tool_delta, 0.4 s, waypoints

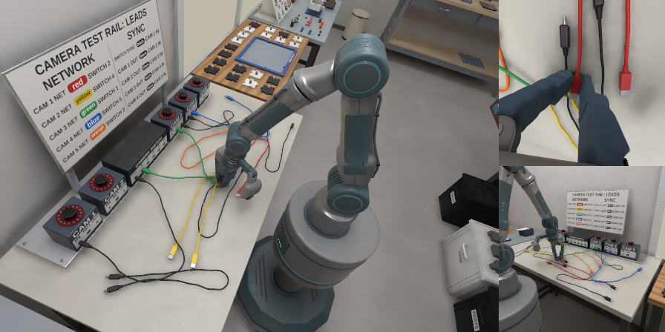R 52 825 634, -7 99 8, 66 11 -74, 16. Base. Camera 842, 13 74 66, 99 -17 0

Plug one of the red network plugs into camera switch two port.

R499502503454500500501 B500500500
